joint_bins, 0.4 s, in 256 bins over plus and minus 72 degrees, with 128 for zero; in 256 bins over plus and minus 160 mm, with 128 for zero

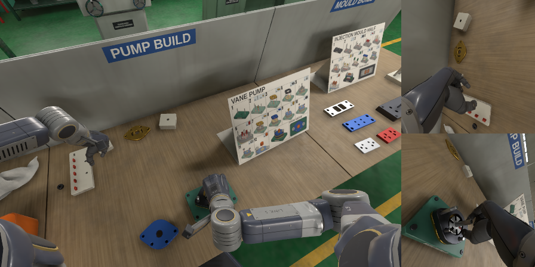R joints 43 39 -132 117 -21 -93 67, 328 -55 75, 25 -26 -93, 91 38 14, 5, tips 14 32 124, 16 61 126, 7 44 71, -10 40 62, -22 39 56. L joints 72 91 -114 100 71 -54 13, 426 373 133, -29 31 -91, -89 27 38, 21, tips 15 -20 125, 15 -69 126, 7 -44 74, -10 -40 66, -21 -39 60. Torso joints 652. Base. Head 0 53. Camera 107 1 705, 60 0 -80, 0 -100 0

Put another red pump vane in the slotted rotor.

132 134 141 144 140 124 115 15 129 128 128 128 128 128 127 128 129 128 128 130 129 128 129 135 115 138 89 174 124 28 19 128 122 128 128 132 128 128 128 128 128 128 128 128 128 128 131 128 128 128 128 128
